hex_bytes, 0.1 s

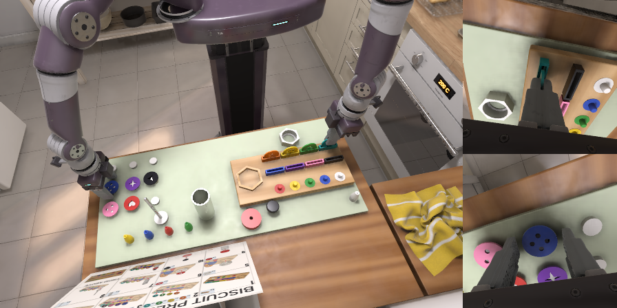R -414 741 361, 0 100 0, -6 0 100, 58. L 254 698 472, -14 99 -3, 19 0 -98, 2. Base. Camera 776, -5 85 53, 100 6 0

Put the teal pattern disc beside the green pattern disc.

80480581880080080061F80A7FF82380680380AFFF800800800
